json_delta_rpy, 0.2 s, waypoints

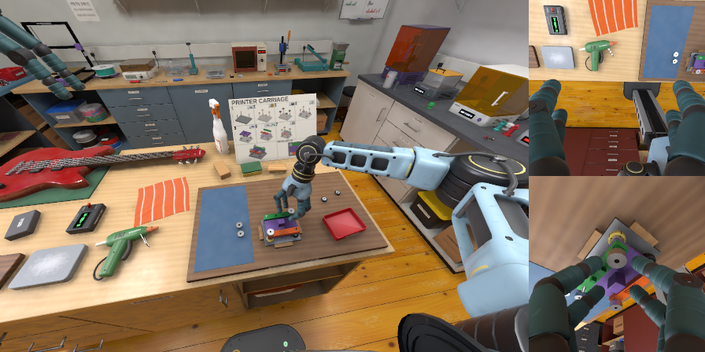R 439 -149 959, -17 22 -96, -79 -62 0, 29, tips 19 -22 131, 19 23 131, -19 22 131, -19 -22 131. L 476 303 1351, 0 0 -100, 0 -100 0, 112, tips 19 66 131, 19 -66 131, -19 -66 131, -19 66 131. Base. Head -10 45. Camera 134 -14 1448, 69 -12 -71, -17 -98 0

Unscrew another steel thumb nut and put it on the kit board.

{"right": {"position": {"x": 8.2, "y": 3.7, "z": 0.5}, "rotation": {"roll": 0.4, "pitch": 0.6, "yaw": -37.0}, "index": {"index_x": 0.0, "index_y": -0.4, "index_z": -0.1}, "middle": {"middle_x": 0.0, "middle_y": 0.2, "middle_z": 0.1}, "ring": {"ring_x": 0.0, "ring_y": -0.2, "ring_z": 0.1}}, "left": {"position": {"x": -0.2, "y": -0.1, "z": 0.1}, "rotation": {"roll": 0.0, "pitch": -0.1, "yaw": 0.0}}}
